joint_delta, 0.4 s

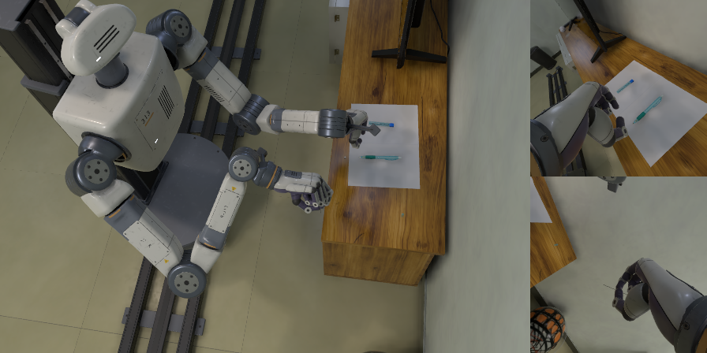R joints 48 21 -47 121 -3 -92 9, 594 -101 701, 58 -41 -71, 79 51 34, 0, tips 17 41 106, 19 52 108, 7 45 62, -10 42 56, -22 41 51. L joints 37 -6 -12 87 -36 -115 86, 614 209 546, 20 -7 -98, -4 -100 7, 8, tips 18 -31 106, 18 -63 108, 6 -43 74, -10 -40 66, -21 -39 60. Torso joints 331. Base. Camera 757 -555 1856, -25 39 -89, 93 34 -12

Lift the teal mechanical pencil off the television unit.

R498501500500499502501501t501506497i501494496m500500500r500500500l501500501 L634457554182438508639501i500500500m500500500r500500500l500500500 T501 B500500500
